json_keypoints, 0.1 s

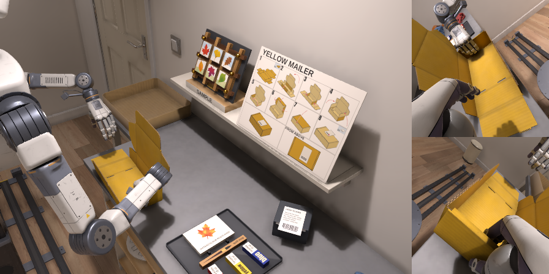R 394 -132 846, 0 0 -100, -3 100 0, 4, tips 17 36 124, 22 55 126, 5 54 125, -12 52 122, -28 51 109. L 414 252 955, 0 -1 -100, -3 100 -1, 96, tips 15 12 123, 21 -106 124, 4 -106 125, -13 -107 121, -28 -105 102. Base. Camera -53 -1118 1899, 49 65 -58, 79 -61 -1
{"right": {"points": [394.3, -132.7, 965.8, 394.6, -144.2, 845.7, 393.9, -120.7, 845.8], "thumb": [16.8, 36.1, 124.1], "index": [22.4, 55.2, 125.7], "middle": [4.9, 53.9, 125.1], "ring": [-12.4, 52.2, 121.8], "little": [-27.6, 50.7, 108.9]}, "left": {"points": [413.7, 252.6, 1075.0, 412.0, 309.6, 954.5, 415.5, 193.6, 955.5], "thumb": [15.2, 11.9, 122.6], "index": [21.2, -105.8, 124.2], "middle": [4.2, -106.3, 125.3], "ring": [-12.7, -107.1, 121.5], "little": [-28.2, -104.6, 102.1]}, "base": [0.0, 0.0, 0.000]}

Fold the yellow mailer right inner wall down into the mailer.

{"right": {"points": [394.8, -132.7, 965.4, 395.1, -142.5, 845.4, 394.5, -122.5, 845.4], "thumb": [18.3, 63.9, 111.7], "index": [20.2, 39.9, 119.3], "middle": [4.3, 47.6, 121.2], "ring": [-11.9, 49.1, 120.2], "little": [-26.6, 50.8, 108.9]}, "left": {"points": [460.6, 286.1, 1072.0, 457.6, 344.4, 952.2, 463.2, 228.8, 951.8], "thumb": [15.1, 12.0, 122.6], "index": [21.2, -105.8, 124.4], "middle": [4.3, -105.8, 125.1], "ring": [-12.5, -107.8, 120.9], "little": [-28.3, -104.5, 101.6]}}
